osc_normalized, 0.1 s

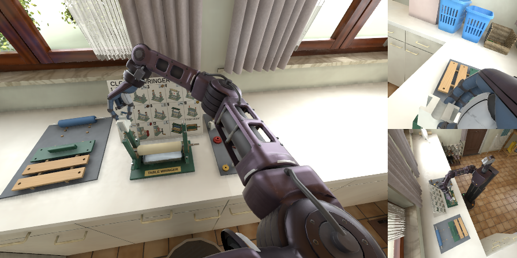R 547 4 253, -39 17 -91, 36 93 2, 20, tips 12 24 104, 19 57 105, 4 56 105, -9 35 47, -18 35 42. Base. Head -28 46. Camera 124 -38 563, 61 -32 -72, -47 -88 0

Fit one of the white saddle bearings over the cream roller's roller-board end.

[-0.001, 0.009, -0.056, -0.002, -0.001, 0.016, 0.87, 0.000, 0.000, 0.000, 0.000, 0.000, 0.000, 0.000, 0.000, 0.000, 0.000, 0.000, 0.000, 0.000, 0.000, 0.000, 0.000, 0.000, 0.000, 0.000, 0.000]
